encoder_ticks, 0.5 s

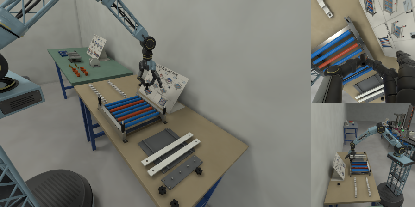R joints 12 44 -19 91 17 44 17, 733 -325 1065, 4 -5 -100, 57 -82 7, 12, tips 0 -18 175, 30 100 175, 0 17 177, -30 95 176. Torso joints 651. Base. Camera -107 -816 1519, 76 37 -53, 49 -87 10
2183,2549,1827,3088,2241,2549,2243,12,0,-18,175,30,100,175,0,17,177,-30,95,176,651,0,0,2048

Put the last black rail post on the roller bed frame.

2082,2572,1826,3051,2239,2568,2353,0,0,-3,169,30,99,175,0,-7,166,-30,95,176,651,0,0,2048
